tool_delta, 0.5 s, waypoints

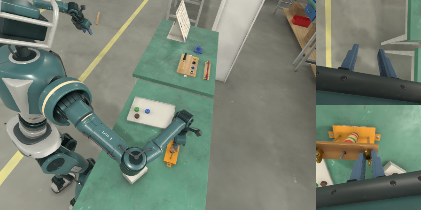R 211 882 582, 1 100 1, 4 0 -100, 14. L -376 737 1324, 20 87 44, 91 0 -42, 41. Base. Camera 1045, 10 72 69, 99 -14 0

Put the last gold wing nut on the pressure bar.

R499501501499499617522 L500500500500500500500 B500500500
